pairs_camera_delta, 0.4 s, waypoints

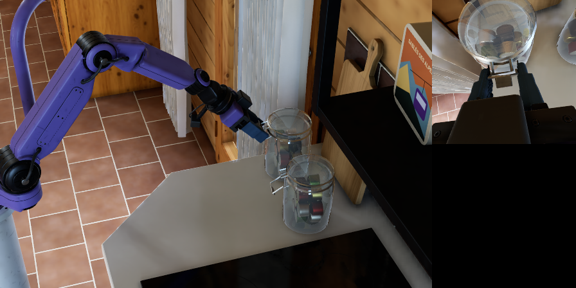R 104 -33 1728, 68 49 54, 17 61 -77, 38. Camera 1173, 0 -79 -62

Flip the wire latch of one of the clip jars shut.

position x=+3 y=-1 z=+0 rotation rx=-2.3 ry=-7.7 rz=+9.8 grip=-11
